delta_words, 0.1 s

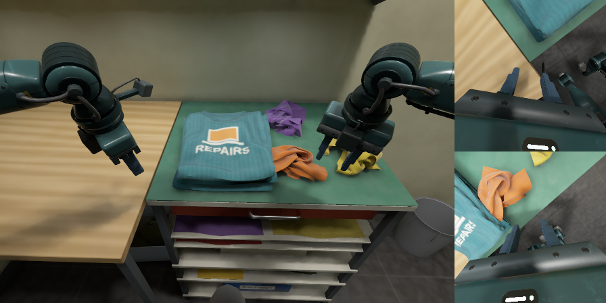R 228 320 357, -2 98 19, 84 12 -52, 43. L -198 311 342, 2 97 26, 60 20 -77, 44. Base. Head 0 40. Camera 1269, 0 64 77, 100 0 0

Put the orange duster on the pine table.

R right 6 down 9 away 14 tipnear 1 ccw 8 tipright 1 L right 0 B500500500 E500500
